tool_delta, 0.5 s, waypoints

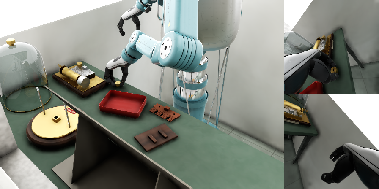R -66 522 1275, 0 100 0, -98 0 22, 55, tips 15 12 124, 21 82 126, 4 82 125. L -106 598 943, 0 100 1, 97 0 -24, 16, tips 15 -32 124, 24 -64 125, 5 -61 125. Base. Camera 617, -1 57 82, 100 1 0

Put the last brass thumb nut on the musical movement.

R500500500500500500501t500499500i500501500m500500500 L501487436500499462485t502481494i499509498m500507497 B500500500
